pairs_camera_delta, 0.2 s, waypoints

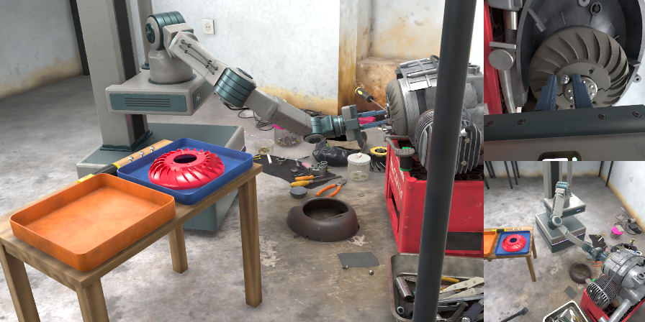R 448 -140 1637, 96 -17 -23, -21 -97 -14, 21. Base. Camera 952, -6 -91 -42

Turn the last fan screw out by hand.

position x=+0 y=+0 z=+0 rotation rx=+53.9 ry=-10.0 rz=-13.2 | base forward=+0 left=+0 turn_left=+0.0
